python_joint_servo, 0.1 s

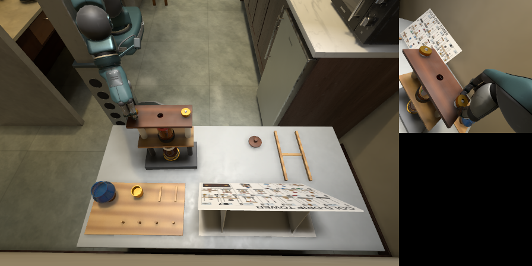R joints 74 15 111 16 0, 228 -522 327, 0 -1 -100, 28 -96 1, 12, tips 9 27 124, 19 65 126, 6 44 70. Torso joints 637. Base. Camera 426 -889 787, 1 53 -85, 100 -2 -1
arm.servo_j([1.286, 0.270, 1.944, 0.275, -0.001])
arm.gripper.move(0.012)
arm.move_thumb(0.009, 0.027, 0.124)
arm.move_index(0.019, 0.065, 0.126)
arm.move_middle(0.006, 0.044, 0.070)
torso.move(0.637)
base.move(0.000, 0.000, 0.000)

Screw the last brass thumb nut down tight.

arm.servo_j([1.287, 0.270, 1.944, 0.275, -0.001])
arm.gripper.move(0.000)
arm.move_thumb(0.016, 0.032, 0.123)
arm.move_index(0.016, 0.061, 0.125)
arm.move_middle(0.006, 0.044, 0.069)
